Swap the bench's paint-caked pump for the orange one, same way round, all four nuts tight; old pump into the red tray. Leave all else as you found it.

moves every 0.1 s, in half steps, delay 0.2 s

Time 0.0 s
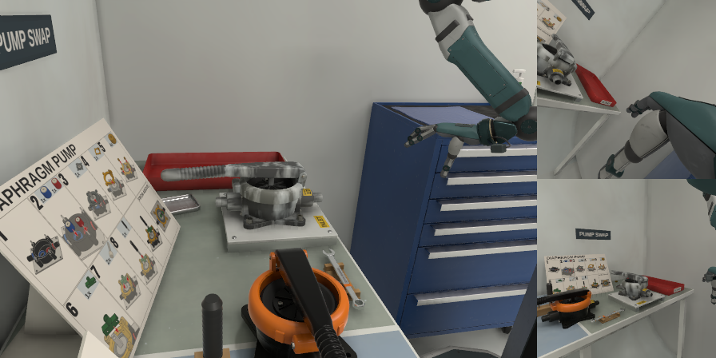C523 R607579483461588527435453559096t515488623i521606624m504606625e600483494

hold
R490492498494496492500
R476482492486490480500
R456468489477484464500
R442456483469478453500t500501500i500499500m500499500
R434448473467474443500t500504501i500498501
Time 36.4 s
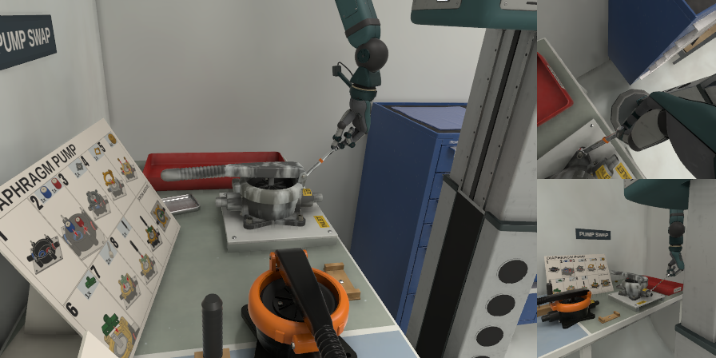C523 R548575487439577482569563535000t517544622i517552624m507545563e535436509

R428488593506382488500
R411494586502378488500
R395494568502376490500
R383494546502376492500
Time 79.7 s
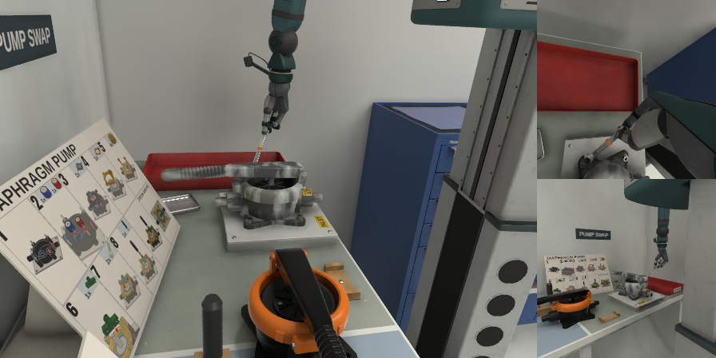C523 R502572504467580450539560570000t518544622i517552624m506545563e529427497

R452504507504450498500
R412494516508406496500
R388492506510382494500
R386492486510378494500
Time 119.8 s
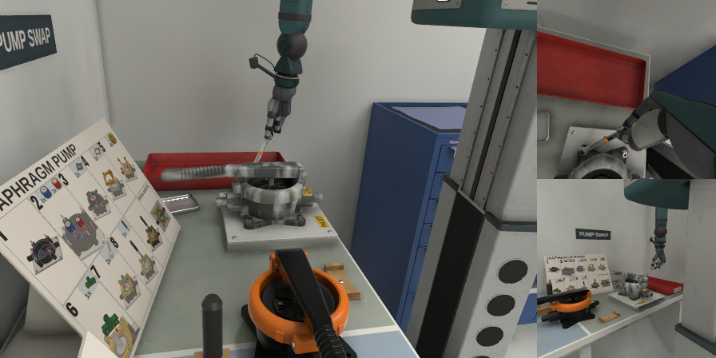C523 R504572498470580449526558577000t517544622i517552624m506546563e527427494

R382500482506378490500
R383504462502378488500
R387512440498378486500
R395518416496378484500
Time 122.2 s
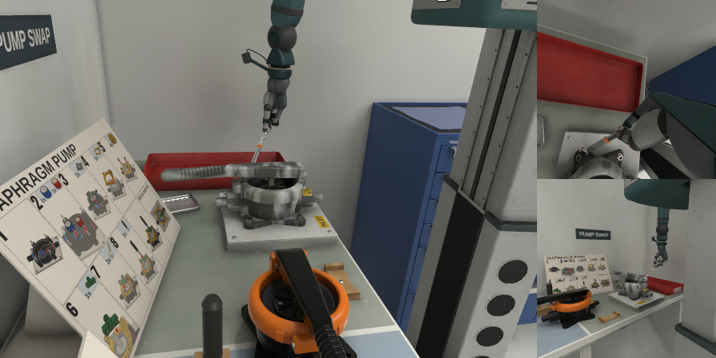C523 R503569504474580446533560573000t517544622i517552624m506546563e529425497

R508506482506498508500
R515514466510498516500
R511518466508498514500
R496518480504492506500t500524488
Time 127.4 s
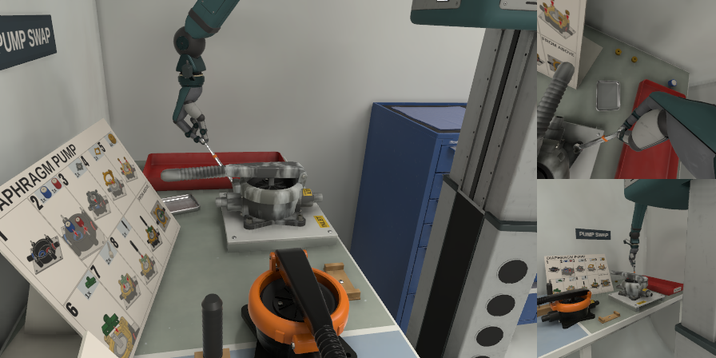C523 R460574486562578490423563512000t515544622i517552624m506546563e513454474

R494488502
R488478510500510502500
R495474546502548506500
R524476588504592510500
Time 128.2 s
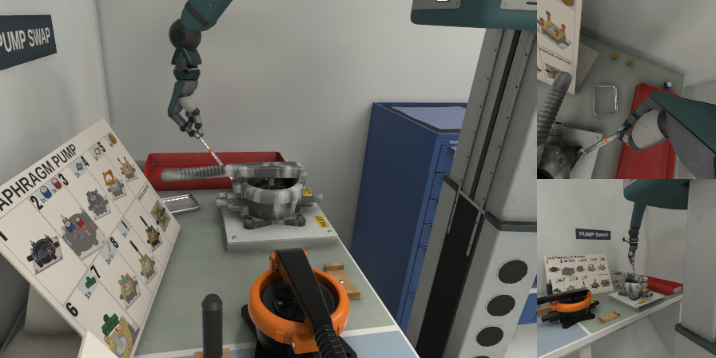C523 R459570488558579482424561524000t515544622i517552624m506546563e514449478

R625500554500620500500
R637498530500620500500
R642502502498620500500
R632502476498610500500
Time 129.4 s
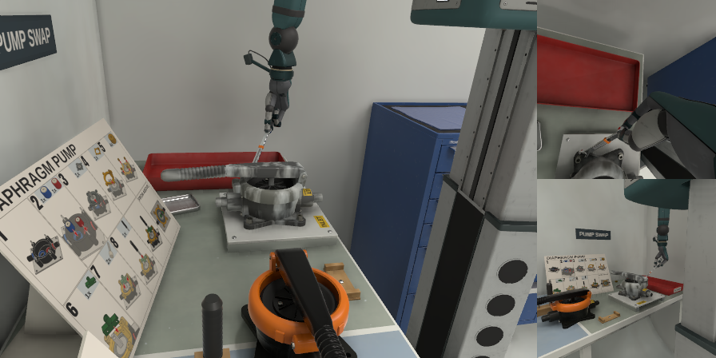C523 R504570504473580446535560572000t515544622i517552624m506546563e529425497

R498516478504496506500
R460508509502460498500
R426498525504422494500
R402496526504400492500
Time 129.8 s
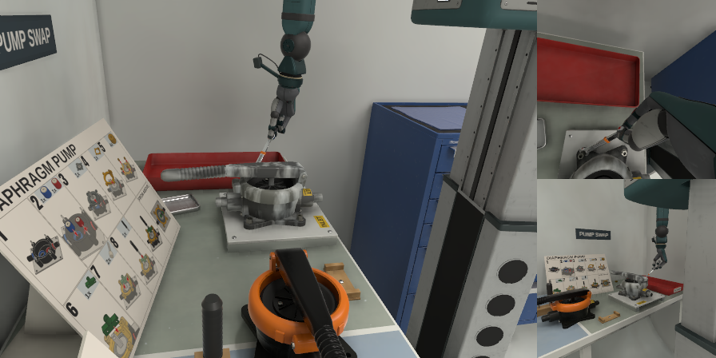C523 R506572498465580451533559574000t516544622i517552624m506546563e527427495

R396498510504396492500
R396500496502396492500
R398504480500396492500
R401506460500398492500
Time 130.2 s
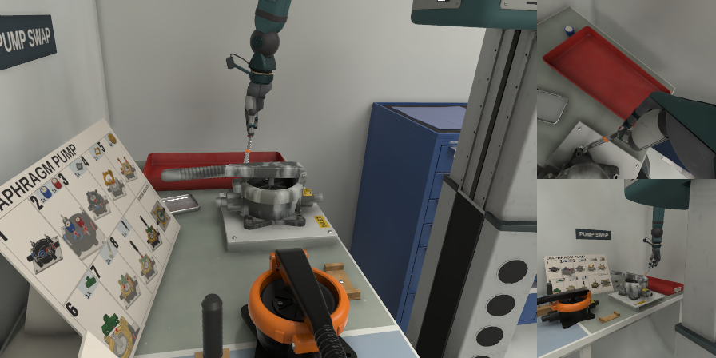C523 R489572503504582443484556581000t516544622i517552624m506546563e524431492

R405508440500398492500
R415510423498398492500
R431514417496404490500
R463508445498442494500
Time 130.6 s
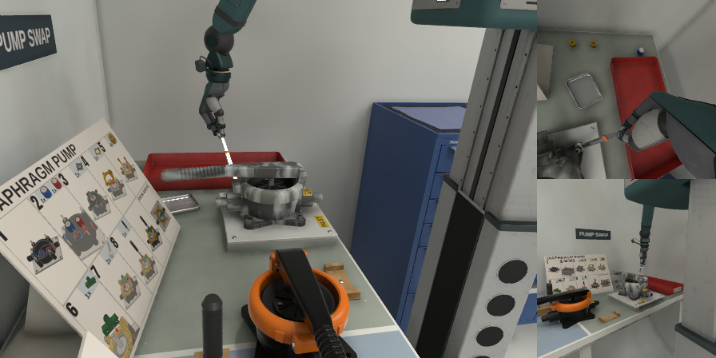C523 R470573497546581463436559550000t516544622i517552624m506546563e517444483

R490500484498482498500
R496488504500502500500
R490480512500510500500
R503480538502542502500
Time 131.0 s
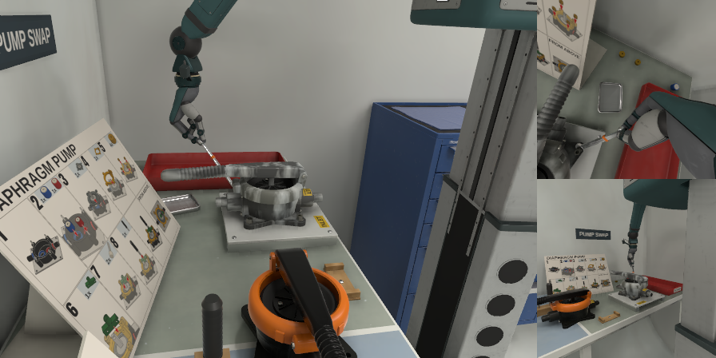C523 R460574486560578486424562518000t516544622i517552624m506546563e514453475

R531484567502578504500
R561490581502598504500
R581496579500604502500
R593500564500604500500
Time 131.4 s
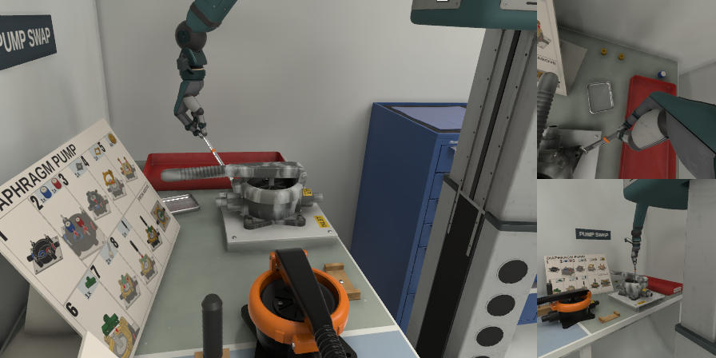C523 R462570493553579470431561540000t516544622i517552624m506546563e515448480

R597500546500596500500
R566500525500560500500
R526498508500522498500
hold
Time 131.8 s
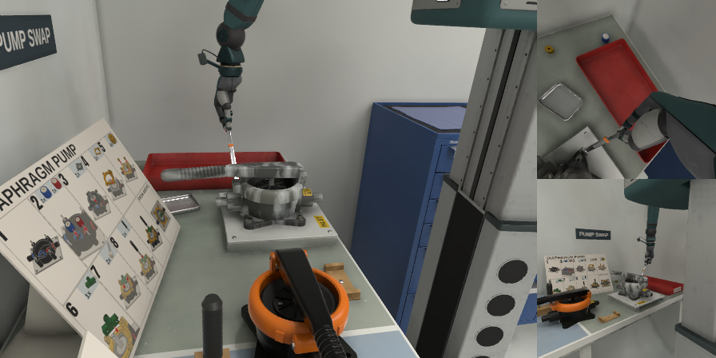C523 R479570506518580443475560576000t516544622i517552624m506546563e522437491

R496502498500500498500
hold
hold
hold
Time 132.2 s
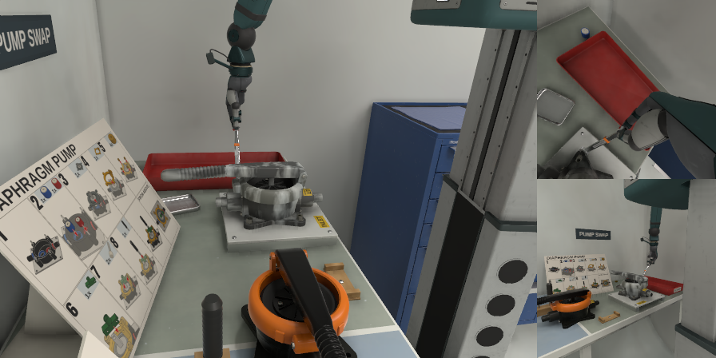C523 R481570507513580441483560578000t516544622i517552624m506546563e523435493

hold
R512494480506492510500
R521492462510486518500
R521500462508490514500
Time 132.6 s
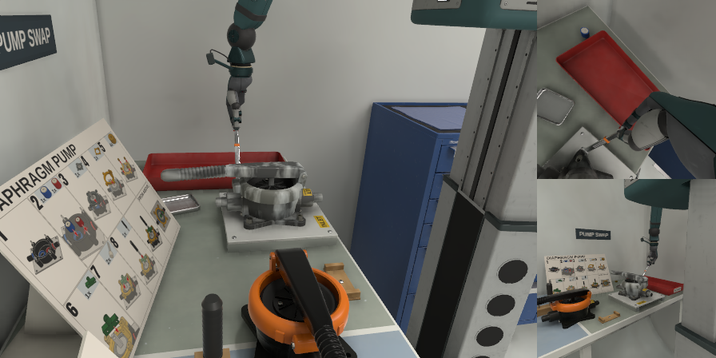C523 R482570507513580441483560578000t516544622i517552624m506546563e523435493

R508508474504492506500
R478508482502474500500
R452502483502450498500
R440498473504438496500
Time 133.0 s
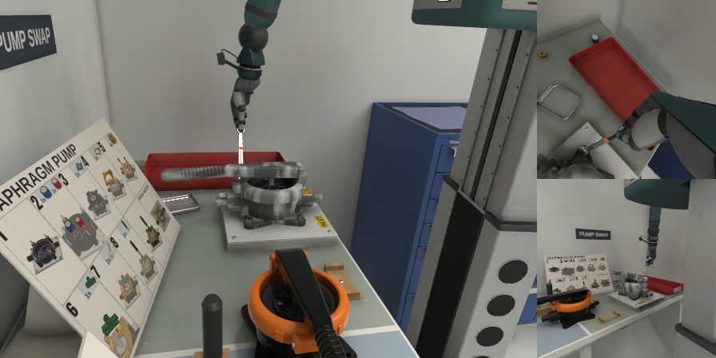C523 R485570501509584446472554579000t516544622i517552624m506546563e523430490

R437498461504434496500
R441500459502434496500
R445506459500438492500
R451510461498448488500
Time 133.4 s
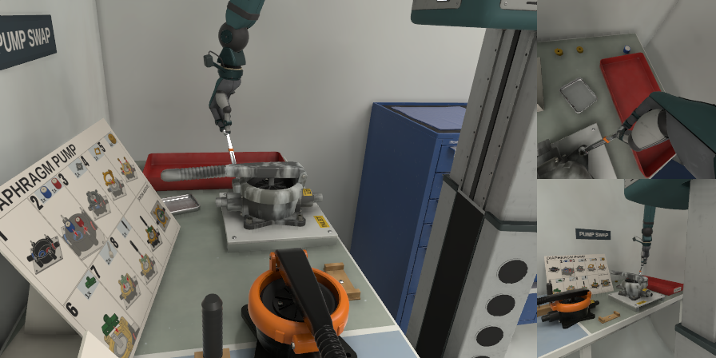C523 R476570497528585455448553567000t516544622i517552624m506546563e519435484

R457514467496460484500
R474512480496476488500
R486506488498486492500
R492502490498490494500
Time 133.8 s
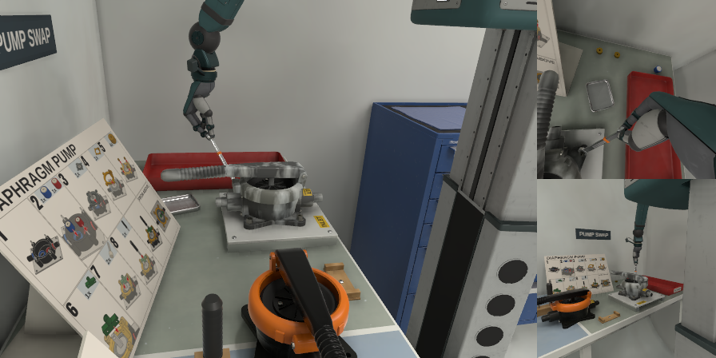C523 R465571489551581472428558538000t515544622i517552624m506546563e515445478

R488502490498490492500
R482498490498488492500
R480494490498488494500
R476490494498490496500
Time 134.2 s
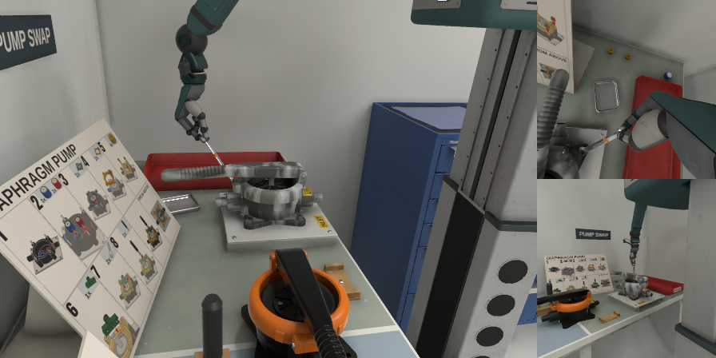C523 R462572487558578476428563530000t515544622i517552624m506546563e514451476

R476494498498494496500
R480498502
R488498502
hold
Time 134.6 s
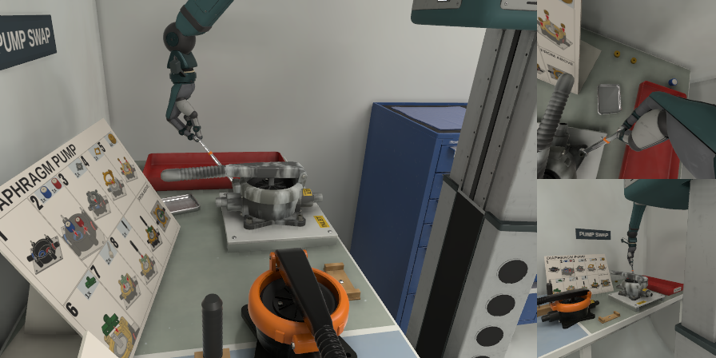C523 R458571486562576480428565524000t516544622i517552624m506546563e513457474

R498498500
hold
hold
R500474506500500502500
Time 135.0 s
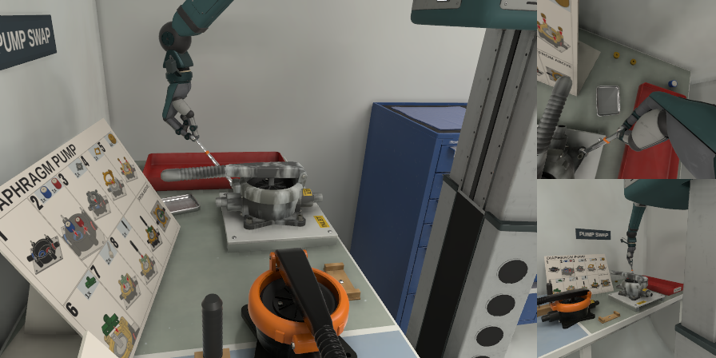C523 R456571486562575480428566524000t516544622i517552624m506546563e514460474

R500442512500500504500
R500408514502500506500
R500390512502498506500
R496382496502490504500
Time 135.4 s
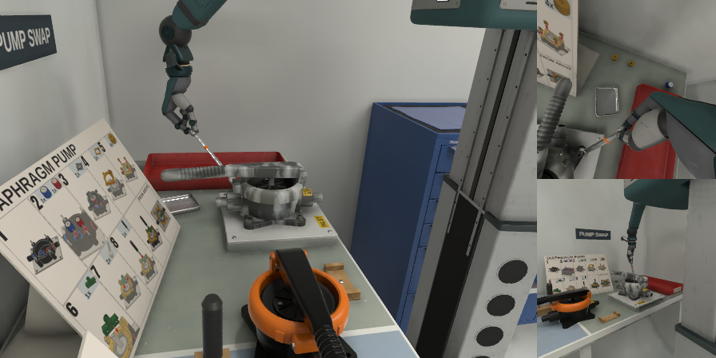C523 R456566487561576480427564524000t516544622i517552624m506546563e513453475

R497390470500478504500
R501422422500460502500
R508454382500446502500
R516484358500438500500
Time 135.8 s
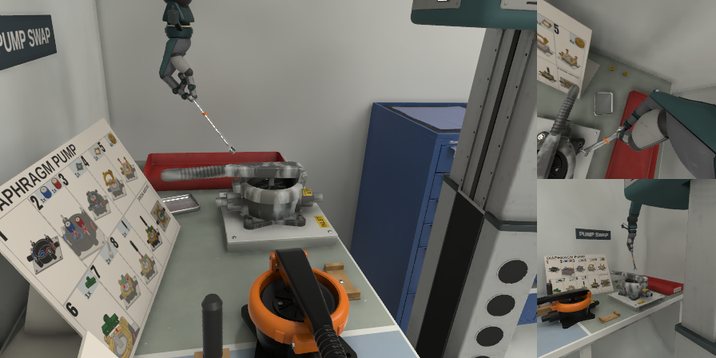C523 R455543486559580485423561519000t516544622i517552624m506546563e516431473

R519496356500438498500
R528500357500438498500
R536500359500438498500
R544500361500438500500
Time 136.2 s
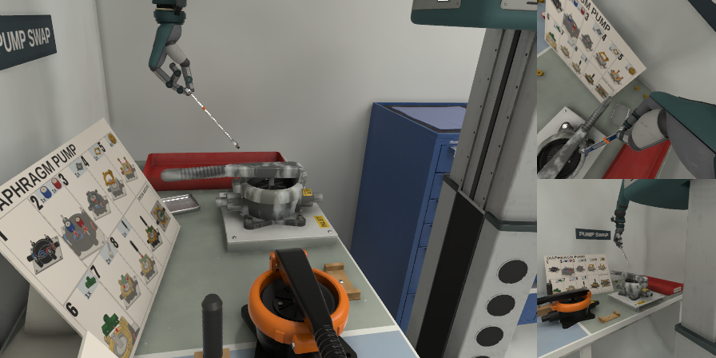C523 R457538464559580507420560490000t516544622i517552624m506546563e517421457

R552500363500438500500
R556502367500438500500
R560514373500438498500
R558542393500444498500
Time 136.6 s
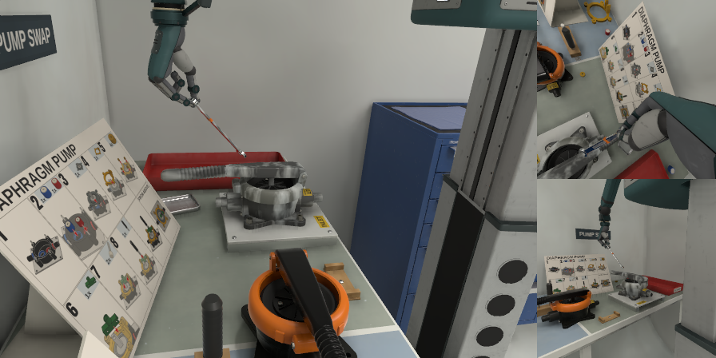C523 R465538436550580532432560457000t516544622i517552624m506546563e519415440

R549572421500456498500
R529598459500474500500
R508608494
R498602514
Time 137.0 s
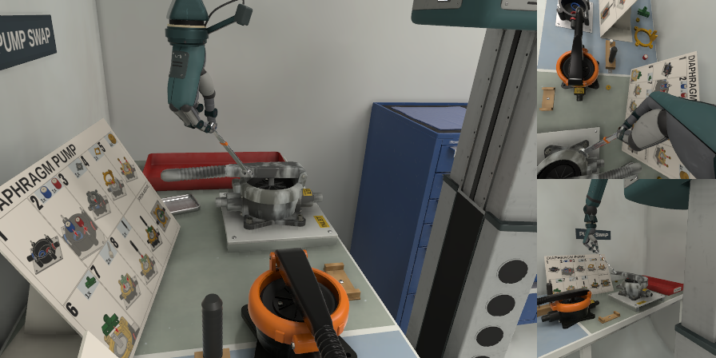C523 R477546411531580552459560432000t516544622i517552624m506546563e522418425

R496586522
R498558520
R500534516
R500514510
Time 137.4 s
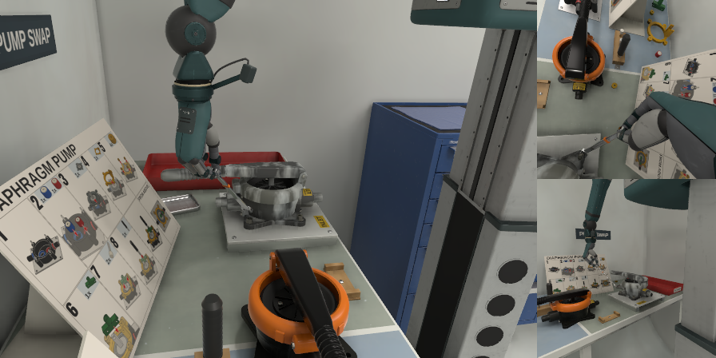C523 R478566412529580553462561430000t516544622i517552624m506546563e517433423

R500504504
hold
hold
hold
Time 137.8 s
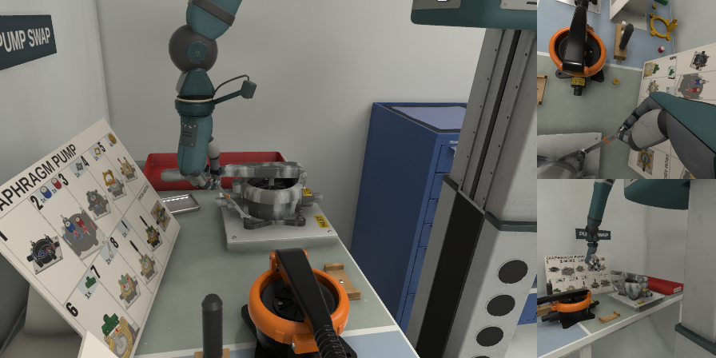C523 R478571414529580553461560430000t516544622i517552624m506546563e516437424

hold
Ri506474485
R500498500
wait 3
R490516508504502490500
R480530516506502480500
R486532516506502484500
R502524510502494494500
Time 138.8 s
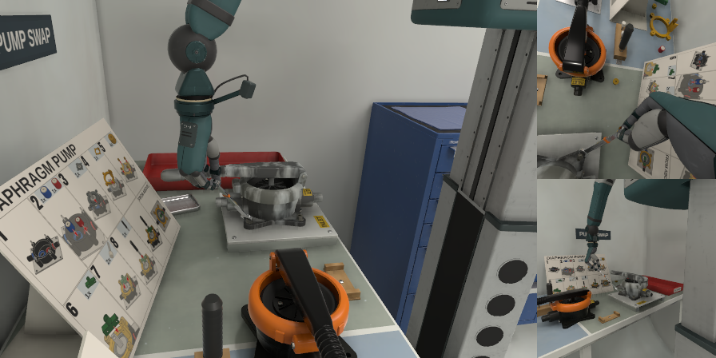C523 R478572414531579553462562431000t516544622i517552624m506546563e515439424

R540510487498456498500
R576500473494416498500
R602496474492396500500
R610494490492392502500
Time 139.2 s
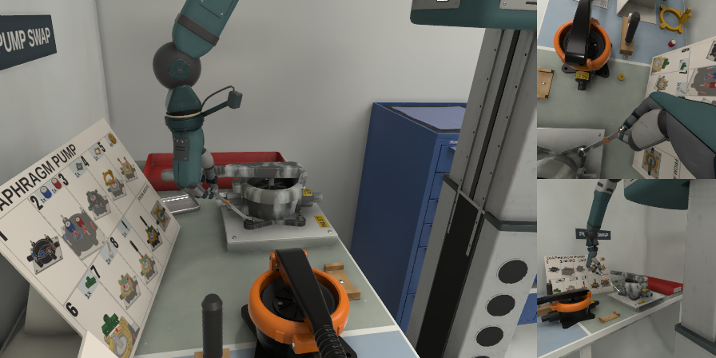C523 R476576417534575556470565431000t516544622i517552624m506546563e515446424

R612494510492390502500
R609494530492390502500
R605496548494390500500
R587496560496398496500
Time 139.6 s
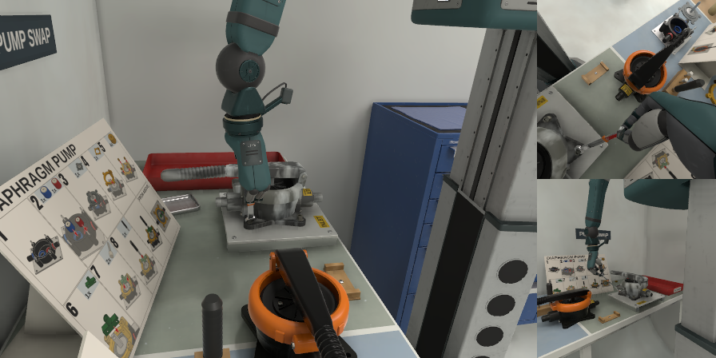C523 R497575413484579559531561427000t516544622i517552624m506546563e520433415

R551494543498436496500
R518494512500480500500
R508486492500500500500
R510482482502510502500
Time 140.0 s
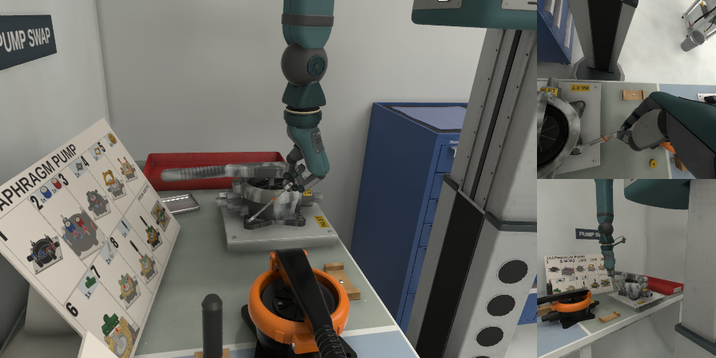C523 R513574422453582534571558459000t516544622i517552624m506546563e522427416

R483484462500548506500
R445492443498592512500
R407498442498616510500
R381500460500620504500
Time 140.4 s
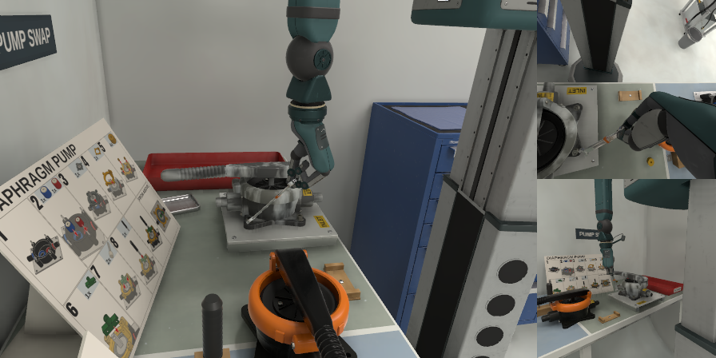C523 R514571418457581540564559450000t516544622i517552624m506546563e524424413

R368498486500622502500
R366498514500622502500
R371500540500622502500
R381500564500620502500
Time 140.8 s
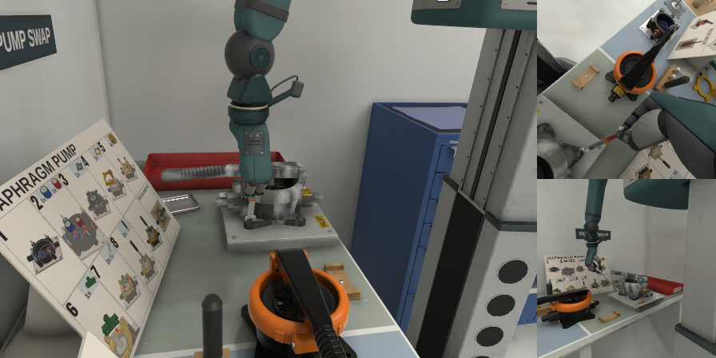C523 R493571410498580560503560420000t516544622i517552624m506546563e521430416

R394500590500620502500
R416500605500612502500
R453500575500572502500
R485500530500528502500
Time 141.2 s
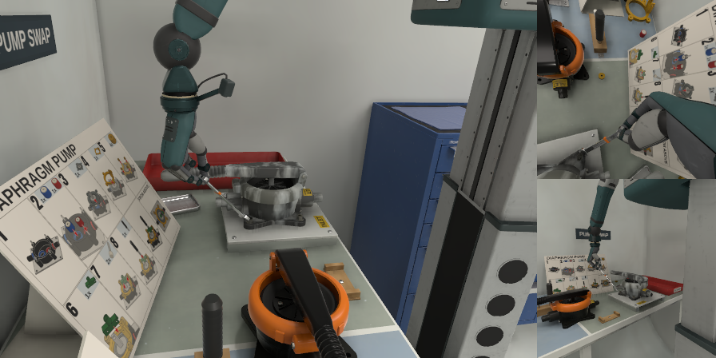C523 R470571421545579541441561447000t516544622i517552624m506546563e513442431

hold
hold
hold
hold
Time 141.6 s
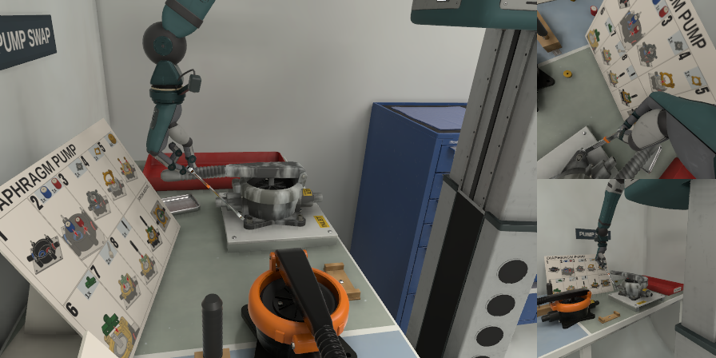C523 R464571430555580524427560468000t516544622i517552624m506546563e511444438

R502500502
R502500502
hold
hold
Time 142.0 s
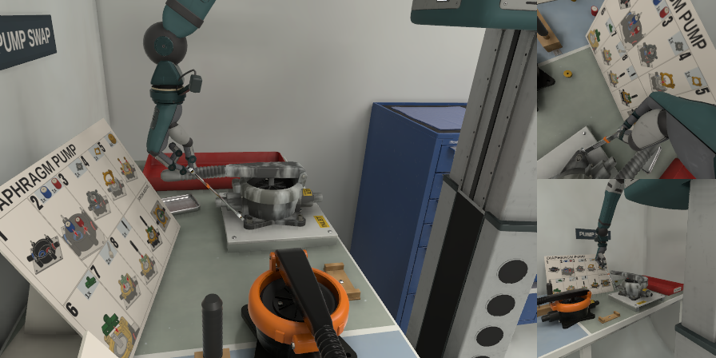C523 R464571430555580524427560468000t516544622i517552624m506546563e511444438

R496518506502502488500
R494534512504504478500
R502532512
R510520504500494494500
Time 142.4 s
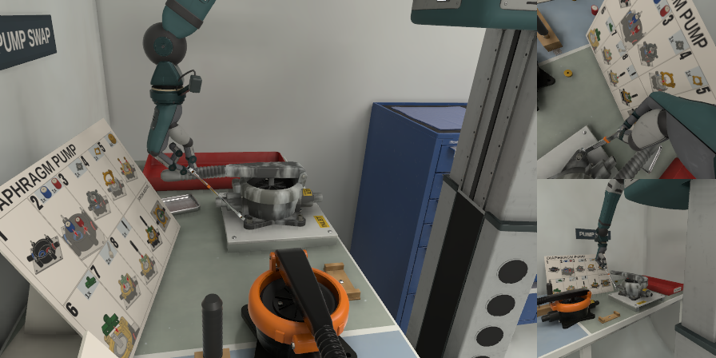C523 R464572430557578524428562468000t516544622i517552624m506546563e511447439

R525510464496452498500
R551504423494406500500
R576498409492380502500
R593494424492378502500
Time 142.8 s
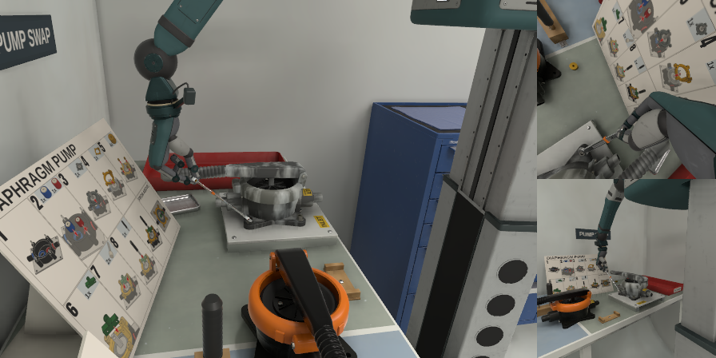C523 R466577430560574531437568461000t516544622i517552624m506546563e511455437

R607492446492378502500
R621490468492376502500
R630492492492376502500
R630494516494376498500
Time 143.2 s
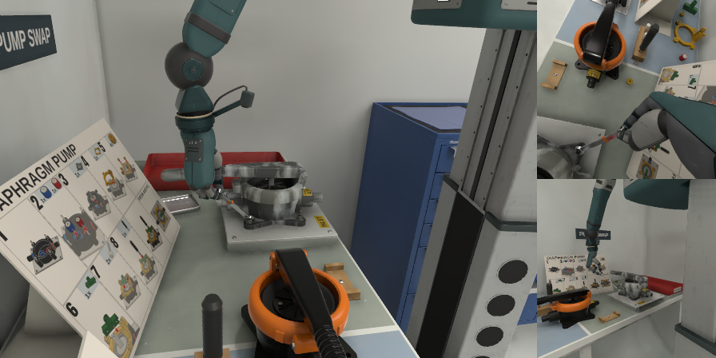C523 R479576416523577560482564425000t516544622i517552624m506546563e516442422

R623494544496376496500
R603494562496386496500
R559490547496430496500
R520492514500478498500
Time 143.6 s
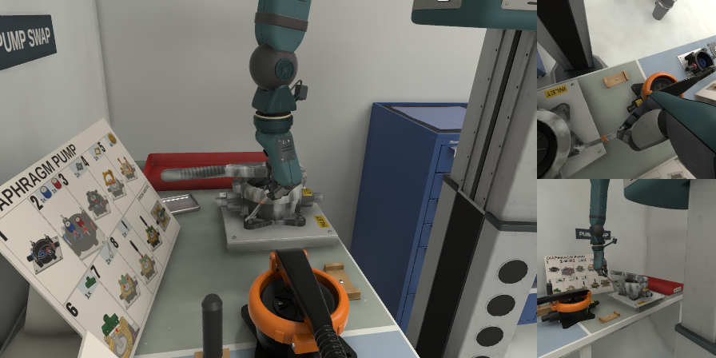C523 R506575417465581548555559441000t516544622i517552624m506546563e522429414

R508486490
R510480482500510502500
R483484460500550508500
R443494445498592510500
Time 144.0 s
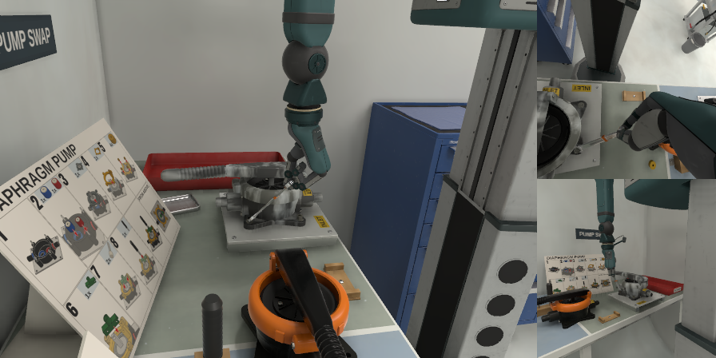C523 R514573421454582534571557459000t516544622i517552624m506546563e523426415

R405498446498616508500
R381500462500620504500
R372500486500620502500
R370500512500620502500
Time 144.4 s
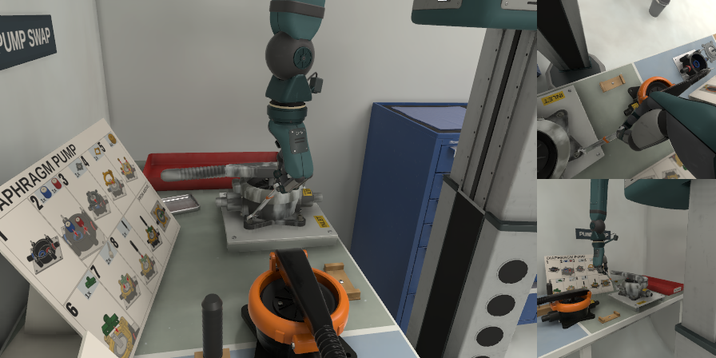C523 R508571413469580551544560433000t516544622i517552624m506546563e524426413

R373500540500620502500
R379500566500622502500
R396500592500620502500
R418500603500612502500
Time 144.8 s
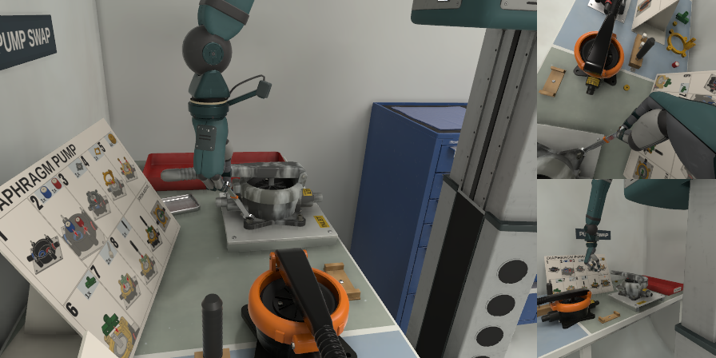C523 R480571413525579556469561427000t516544622i517552624m506546563e516436423

R455500575500572502500
R486500528
hold
hold
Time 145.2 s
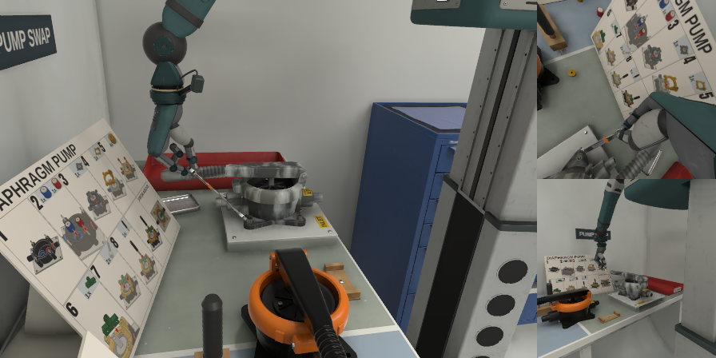C523 R464571430556579525428561467000t516544622i517552624m506546563e511444438

R500500502500500500500
hold
hold
hold
